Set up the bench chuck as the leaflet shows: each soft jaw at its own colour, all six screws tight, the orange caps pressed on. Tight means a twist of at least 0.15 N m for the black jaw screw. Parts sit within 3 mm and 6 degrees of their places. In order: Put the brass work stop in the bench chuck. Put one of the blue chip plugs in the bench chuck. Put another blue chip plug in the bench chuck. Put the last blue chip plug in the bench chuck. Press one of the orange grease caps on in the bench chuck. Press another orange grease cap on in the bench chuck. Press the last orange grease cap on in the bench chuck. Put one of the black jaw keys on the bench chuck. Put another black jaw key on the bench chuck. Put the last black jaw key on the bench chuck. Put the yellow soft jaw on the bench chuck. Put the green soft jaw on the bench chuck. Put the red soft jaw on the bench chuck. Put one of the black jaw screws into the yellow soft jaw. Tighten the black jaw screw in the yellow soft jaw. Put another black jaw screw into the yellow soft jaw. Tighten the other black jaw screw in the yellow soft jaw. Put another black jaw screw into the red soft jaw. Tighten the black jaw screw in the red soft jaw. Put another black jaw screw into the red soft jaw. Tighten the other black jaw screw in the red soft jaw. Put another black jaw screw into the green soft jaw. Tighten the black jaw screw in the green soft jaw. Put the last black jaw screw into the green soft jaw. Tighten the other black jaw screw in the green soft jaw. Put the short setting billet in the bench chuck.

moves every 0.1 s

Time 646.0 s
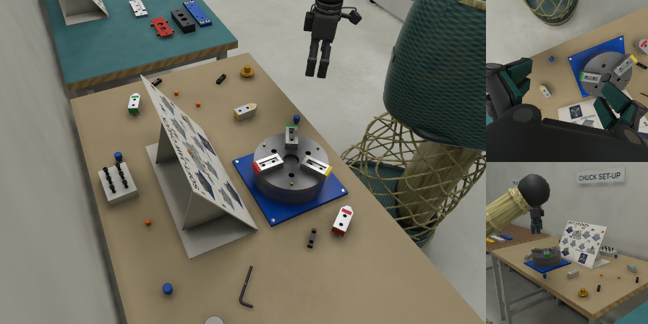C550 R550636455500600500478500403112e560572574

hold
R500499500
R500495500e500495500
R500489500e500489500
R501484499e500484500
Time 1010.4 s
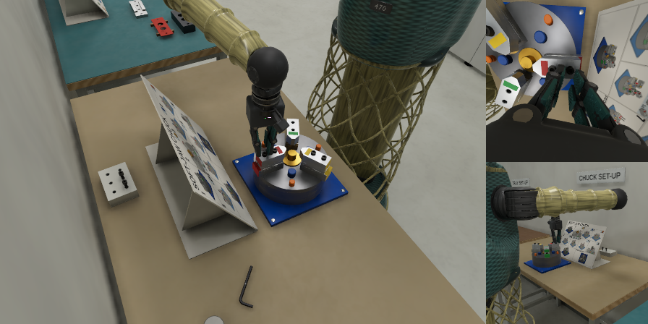C550 R513666408500600500402500480018e446590507

R500492499
R499482499
R494467500500499500500
R487456501e497479510
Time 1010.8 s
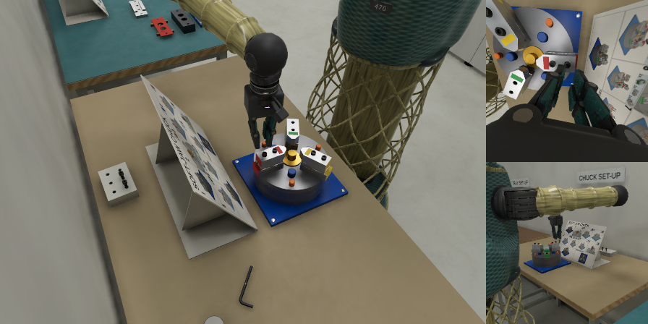C550 R511655408500600499402500479018e445586508

R473450501501498500500e495477517
R459452502501497500500e494479523
R448459502500497500500e494484526
R442467503500496500500e494487528
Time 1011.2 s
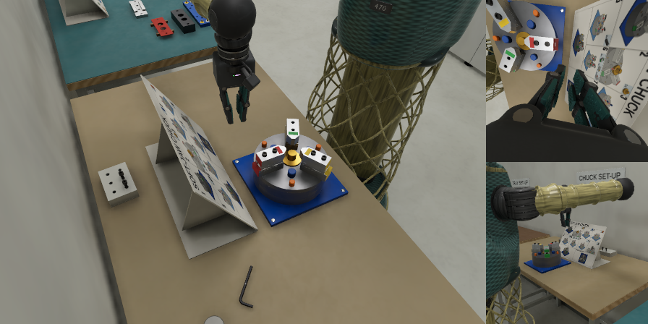C550 R492636409501600499403501475018e443577518

R438475503501496501500e495493525
R436479502500497501500
R434483502500497501500
R434485503500496501500
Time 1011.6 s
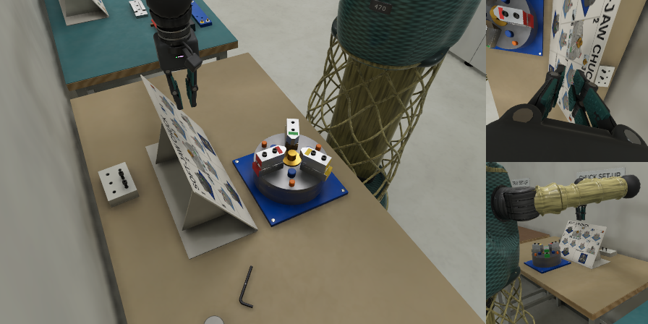C550 R463627410501600500405501470018e441574528

R435486503500496501500
R435490503500497501500e499499507
R438500502500497501500e499505504
R443511502500496501500e499508501
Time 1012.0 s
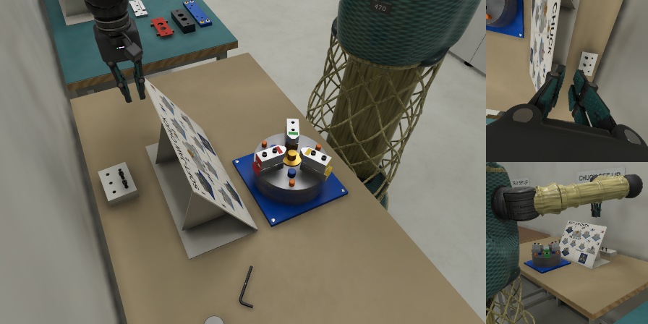C550 R435625412501600500406501465018e441574532

R450526502500496501500
R456539501500497501500
R465552501500497502500
R474560500500496502500
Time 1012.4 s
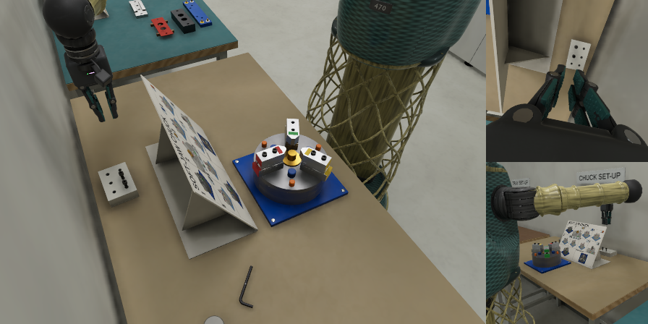C550 R417643413501600500409501460018e440579531

R482566500500496501500
R488566499499496501500e501529495
R494563500499497501500e501529494
R498555500500497501500e502524494
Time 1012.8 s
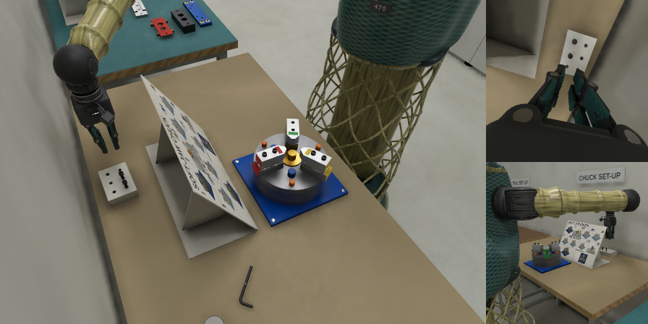C550 R411671413501600500411501455018e441591528

R500540499
R501525499499499501500
R502511500
hold
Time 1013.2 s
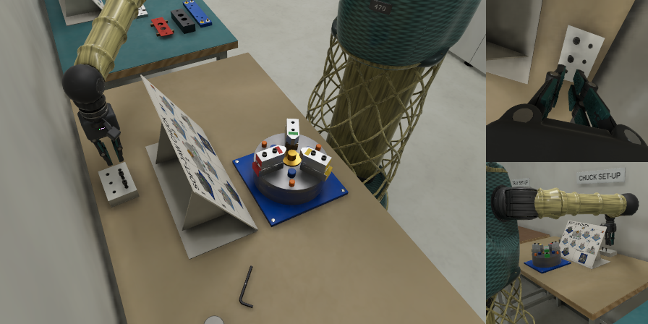C550 R411680414500600500412500453018e441596527

hold
R501500499
hold
hold
hold
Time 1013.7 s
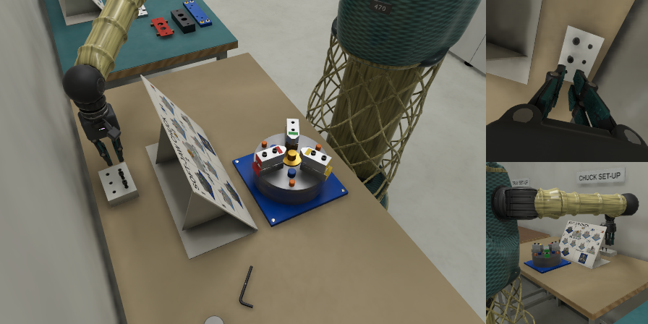C550 R411680413500600500412500453018e441596527

Re500488498
Re499478493
Re500477493
R502500500
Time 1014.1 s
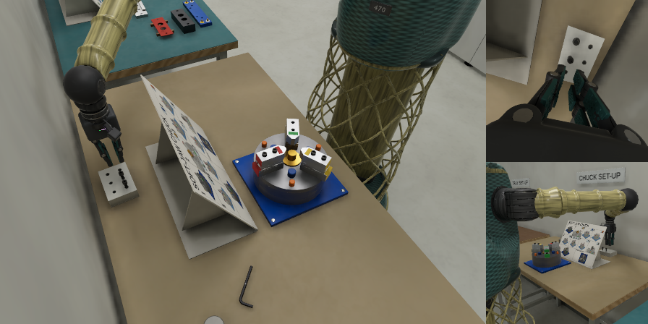C550 R411681413500600500412500453018e441589525

R501498500
hold
hold
hold
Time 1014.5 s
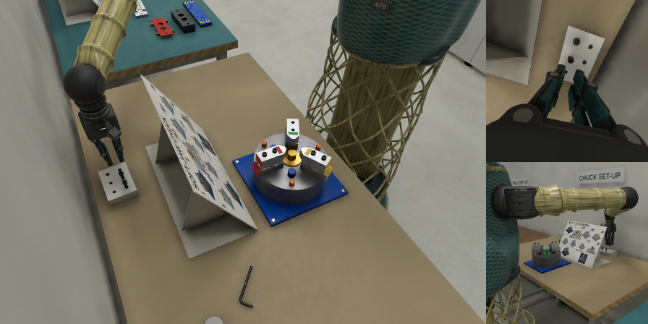C550 R411680413500600500412500453018e441588525

hold
hold
hold
R502501497500500500503e501496496
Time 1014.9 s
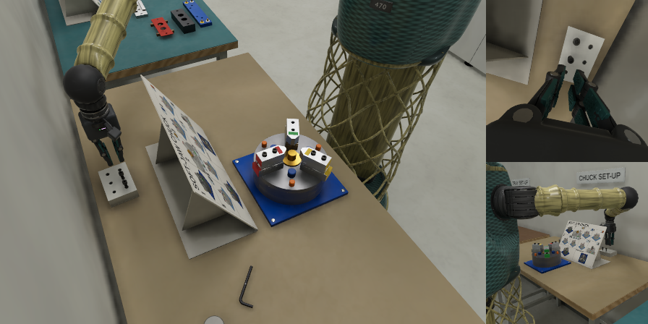C550 R411680413500600500412500453018e441588525

R504503493
R507506488
R509511486
R507513488
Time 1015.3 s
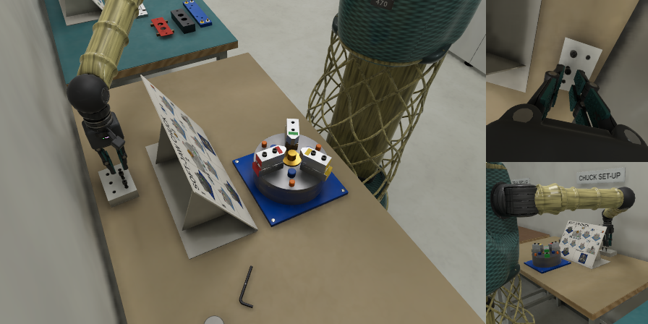C550 R414684408500600500412500453021e442589520

R504516493501499500500
R503514497
R502510499
hold
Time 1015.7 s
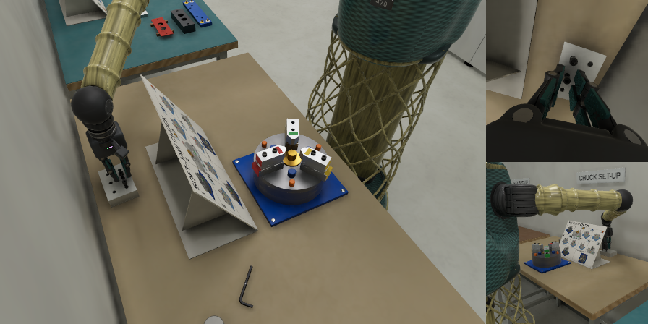C550 R415690407501600501412501453021e443592516

R500500500
hold
hold
R501499500500500501479
hold
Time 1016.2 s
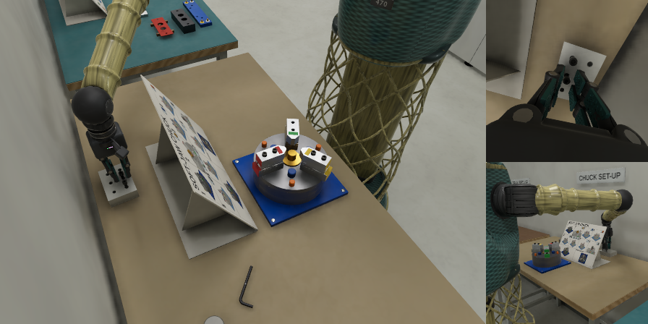C550 R415690407500600501412500453014e443591516

hold
hold
hold
hold
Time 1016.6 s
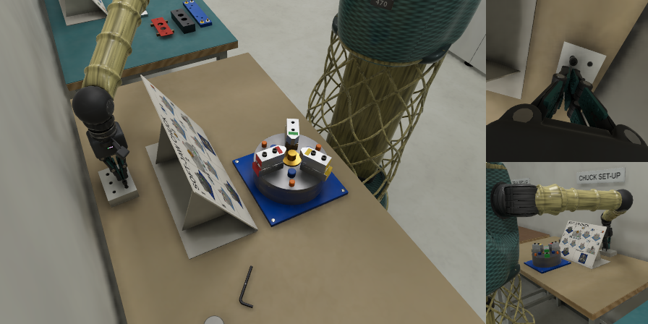C550 R415690407500600501412500453003e443591516

R501491500
R501481500
R501465500500499500500
R502451501500496499500
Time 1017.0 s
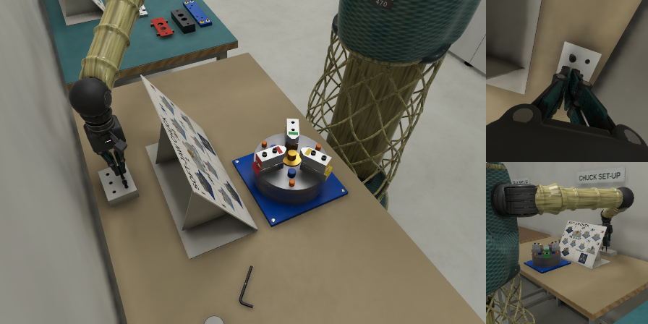C550 R415681407499600500412500452003e443587518

R503439500500489499500e497476511
R504434501501481500500e498475510
R507432501501474500500e499472509
R510432501501469500500e500472509
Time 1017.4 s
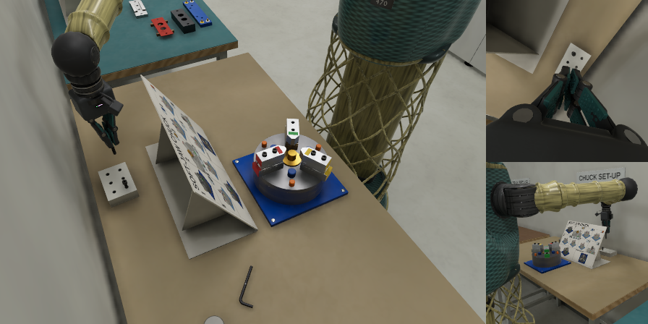C550 R416654407500600500428500431003e442576523

R514433502501466500500e500476508
R519434503501466500500
R525441505501466500500
R532448505500466500500
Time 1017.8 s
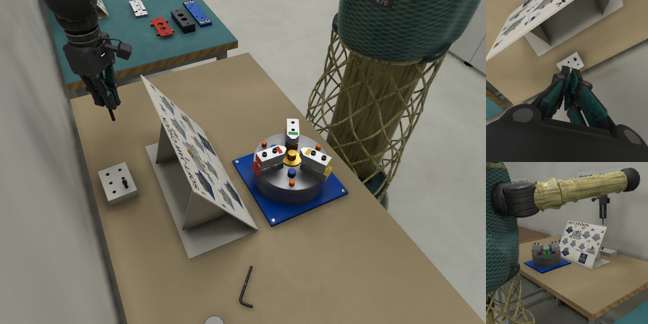C550 R424626409499600500471500404003e442565528

R541461506500466500500
R548476508501465500500
R553493509501465500500
R557506509501466499500e499505506
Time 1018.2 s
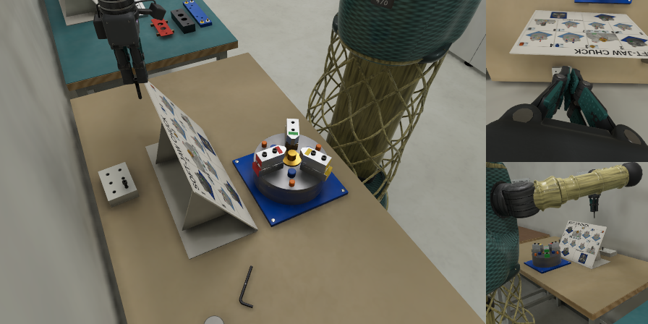C550 R444614412498600499523500403003e442560533

R561517510501466499500e499508502
R563523511501466499500e499509500
R564524511501465499500e499508497
R565525511500465499500e499511494
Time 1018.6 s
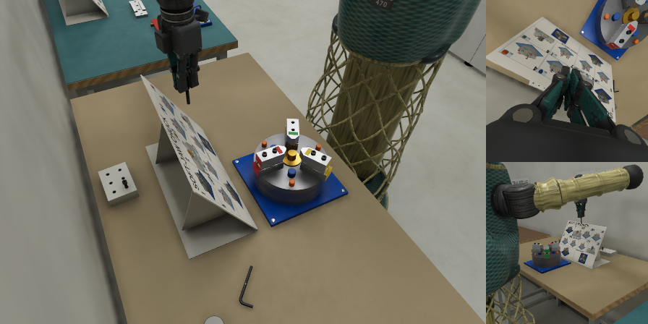C550 R471623416499600500568501427003e441563533

R565525511500466499500e500509490
R564525511500466500500e501509485
R564525510501465500500e502509479
R563526511501466499500e503512476
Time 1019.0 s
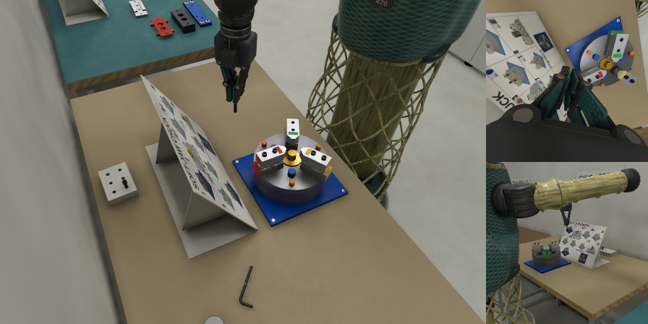C550 R499634421499600499596501471003e442567526

R564526511500466499500
R562526511500466499500
R556526510500468499500
R548525508500471499500e508513470
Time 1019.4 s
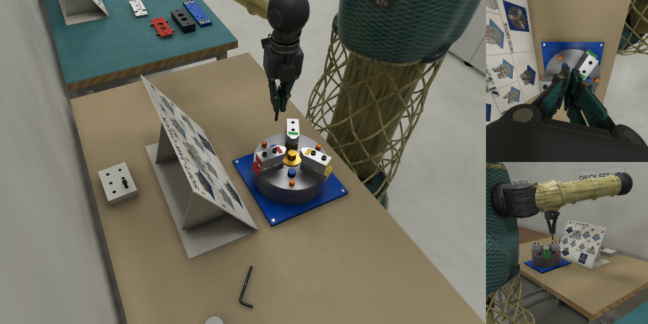C550 R525646426500600499598501521003e444571513

R534519506500479499500e507512477
R519514503500487500500e503509487
R508508502500494500500
hold
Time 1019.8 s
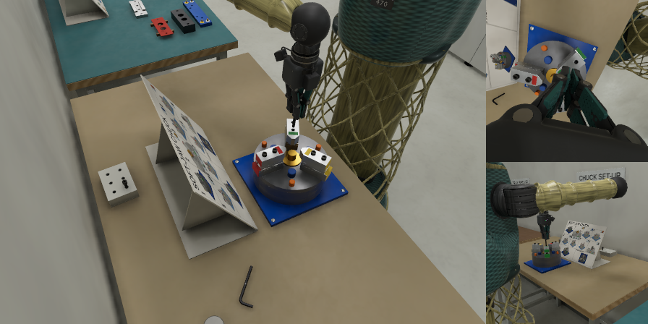C550 R535652427500600499591500542003e446575506

hold
hold
R501501499
R501503499
R500505499
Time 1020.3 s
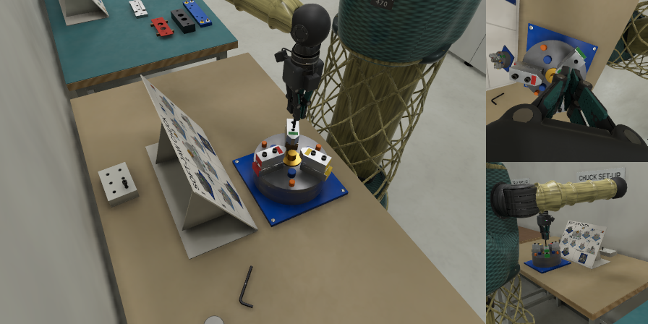C550 R535653427500600499591500542003e446576506

R500505499
R500505500
R501505500
R501505500
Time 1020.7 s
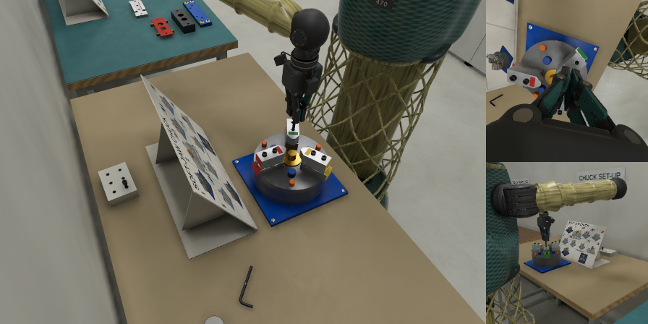C550 R535655427500600500591500542003e446577505

R500505500500499500500
R500506500
R500506500
R501505500
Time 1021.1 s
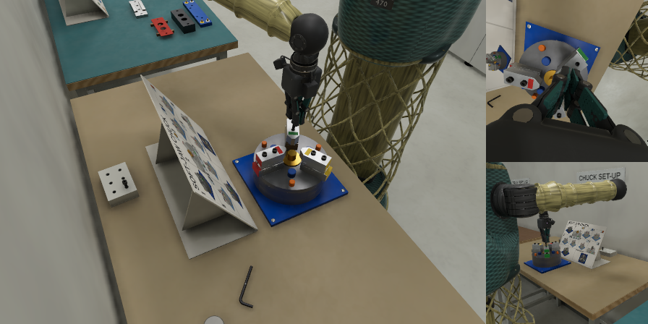C550 R535658427500600500590500543003e446578505

R501505500
R500505500
R500505500
R500505500
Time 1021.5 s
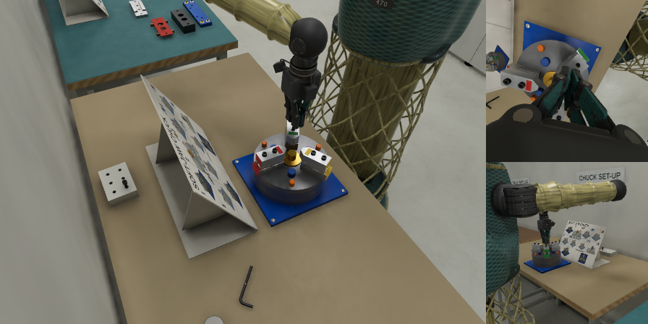C550 R535660427500600500590500543003e446579505

R501505500
R501505500
R500506500
R500506500e500506500
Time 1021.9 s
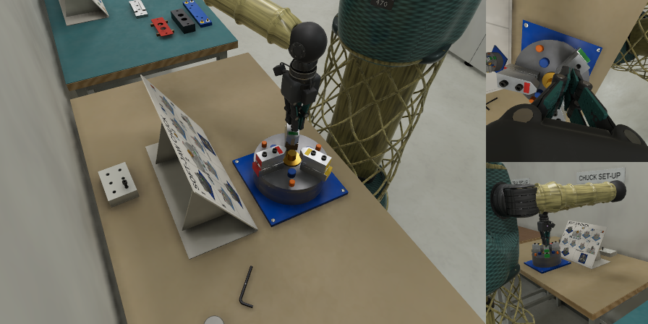C550 R535663427500600500590500543003e446580505

R500505500e500506499
R500505500e500504501
hold
hold
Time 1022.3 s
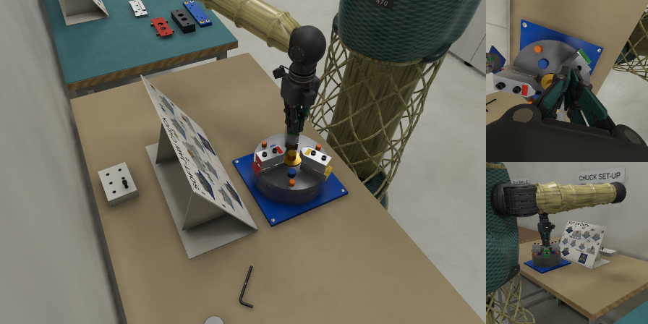C550 R535665427500600500590500543003e446582505

hold
R500501500500512500500
R500501500500525500500
R500501500500537499500e501509501
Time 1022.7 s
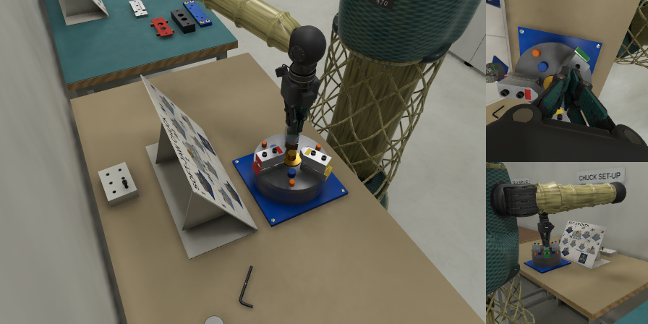C550 R535665427500600500597500526003e446582505

R500501500500545499500
R500501500500549499500e500508502
R500501500500550500500
R500501500500550500500e500508501
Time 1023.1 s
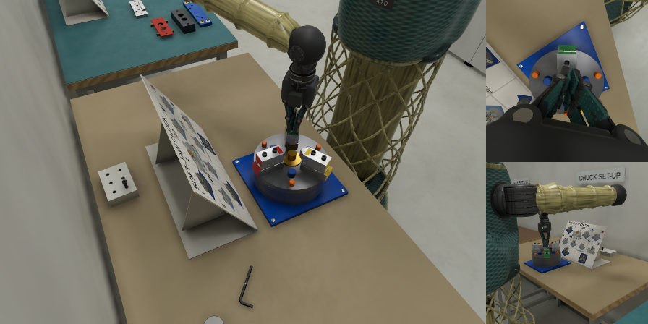C550 R535665427500600499590500456003e446585505

R500501500500549499500
R500501500500549499500e500509502
R500501500500550500500
R500501499501550500500e500511501
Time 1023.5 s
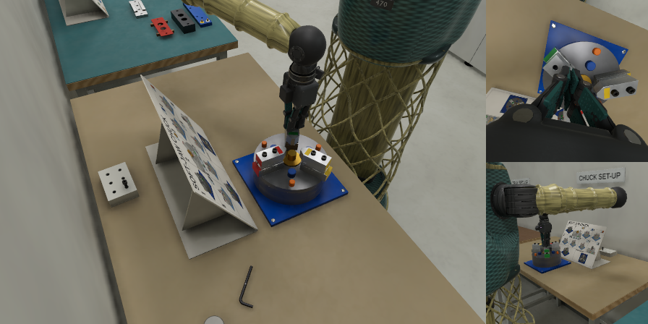C550 R535665427500600499535499406003e446588506

R500501499500549499500
R500501500500549499500
R500501500500550499500e500510503
R500501500500550500500
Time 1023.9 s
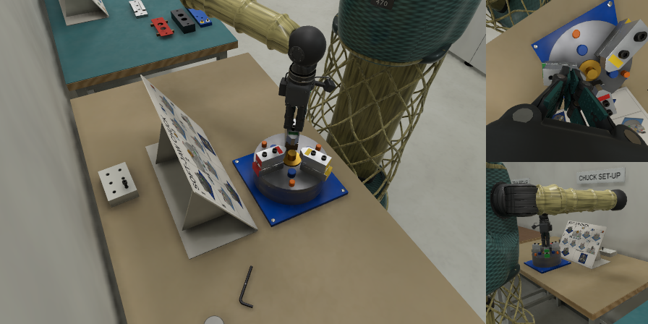C550 R535665427500600500461500408003e446592507

R500501500500550500500e500510502
R500501500500551499500
R500501500500552499500e500510503
R500501500500552500500
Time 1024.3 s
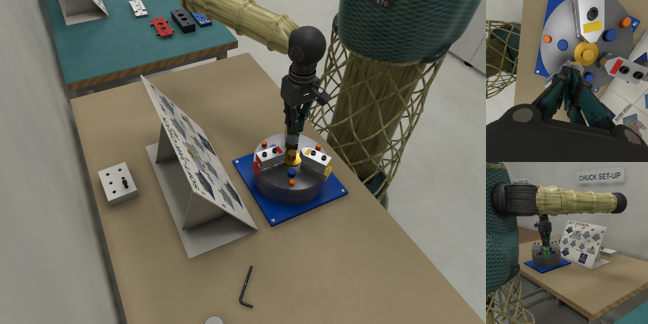C550 R535665427500600500407500462003e446596508

R500501500500551500500e501510501
R500501500500551499500
R500501500500552499500e501511503
R500501500500552500500
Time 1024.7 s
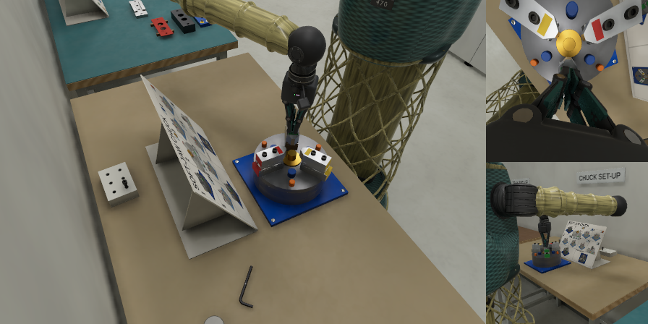C550 R535665427500600500408500539003e447600508

R500501500500551500500e501511502
R500501500500552500500
R500501500500552499500e502511502
R500501500500552499500
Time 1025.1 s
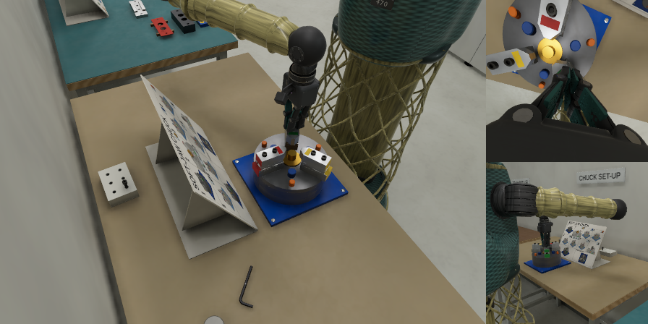C550 R535665427500600500463500593003e447604509

R500501500500548499500e502511502
R500501500501539500500
R500501500500527500500
R500501500500514500500
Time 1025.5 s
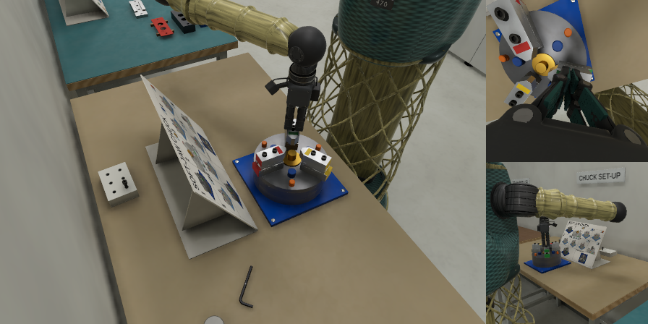C550 R535665427500600500522500598003e448607510

hold
hold
R500500500500500500500
hold
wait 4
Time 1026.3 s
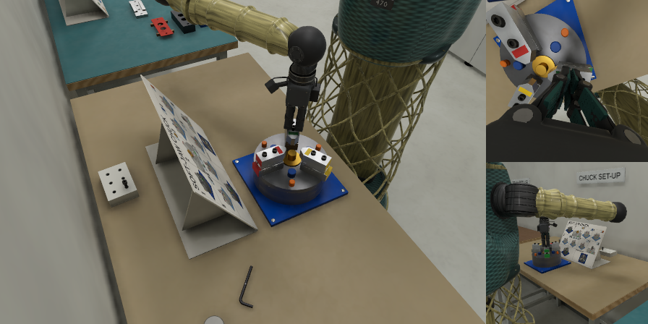C550 R535665427500600500526500597003e448607510

hold
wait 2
R500500500500488500514
R500501500500475500512
R500501500500464500500e499495500
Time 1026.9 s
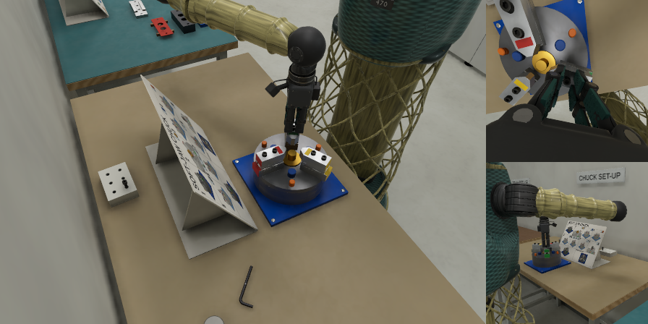C550 R535665427500600500500500600018e447606509

R501500500500455500500
R501499500500451501500e499490497
R501499499500450501500
R501500500500450500500e500493498
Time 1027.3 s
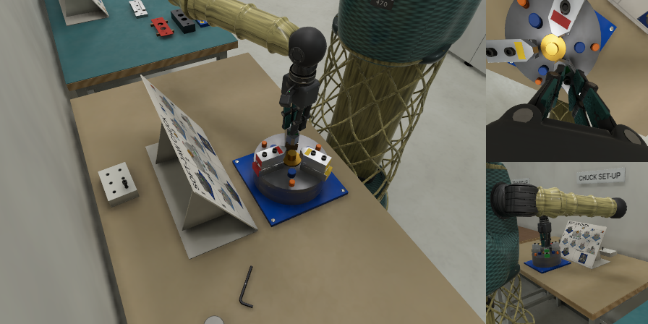C550 R535665427500600500432500574018e447602508

R500499500500450500500
R500500500500450500500
R500500500500450500500e499491499
R501499500500450500500
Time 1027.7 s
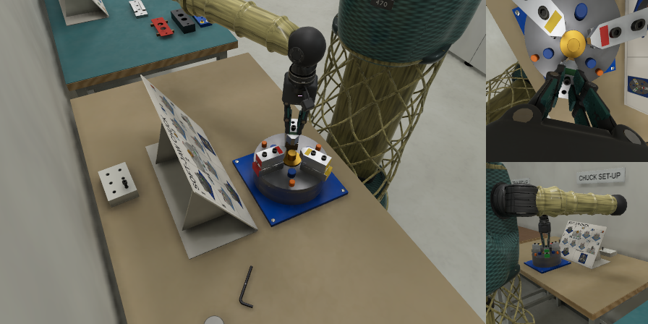C550 R535665427500600500400500506018e446598508

R500500500500450501500e499493499
R500499500500450501500
R501500500500450500500e500492498
R501500500500450500500
